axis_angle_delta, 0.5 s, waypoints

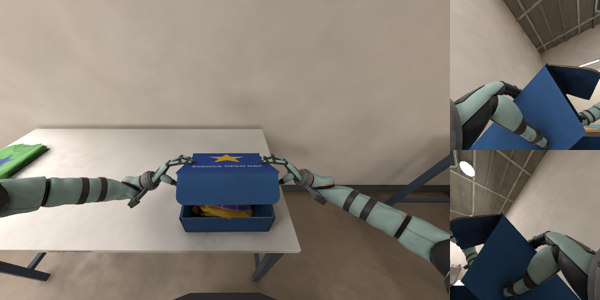R 462 -140 191, -15 96 -22, 51 27 82, 78, tips 13 -5 104, 17 85 105, 4 85 105. L 457 123 192, -12 -97 -22, -52 25 -82, 79, tips 13 7 104, 18 -85 105, 3 -86 105. Base. Head 0 35. Camera 143 0 584, 75 0 -67, 0 -100 0

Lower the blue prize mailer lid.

right position: 0.2 -1.7 0.6; rotation: -0.47 -0.11 -0.88 1.6; gripper: 7.1; thumb: 0.0 0.7 0.1; index: 0.1 0.0 0.0; middle: 0.0 -0.2 0.0
left position: 0.0 0.3 0.3; rotation: 0.85 0.02 -0.53 7.3; gripper: 7.7; thumb: -0.1 -0.1 0.0; index: 0.0 0.1 0.0; middle: 0.0 0.0 0.0
base: 0.0 0.0 0.0
head: 0.0 0.1
